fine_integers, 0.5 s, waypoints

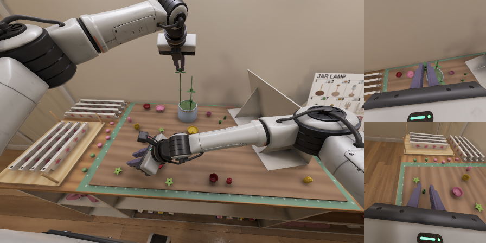R 366 242 71, 9 76 -64, 99 -12 0, 27. L 723 108 309, 64 4 -76, 6 -100 0, 12. Base. Camera 151 12 518, 71 11 -69, 15 -99 0
36563,24210,7114,-18204,-16129,-8497,2749,72250,10763,30935,-29304,-834,-10710,1242,0,0,0

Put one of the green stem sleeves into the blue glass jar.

36611,24976,5346,-18224,-16114,-8504,2749,72100,10766,30730,-29305,-827,-10696,772,-7,3,0
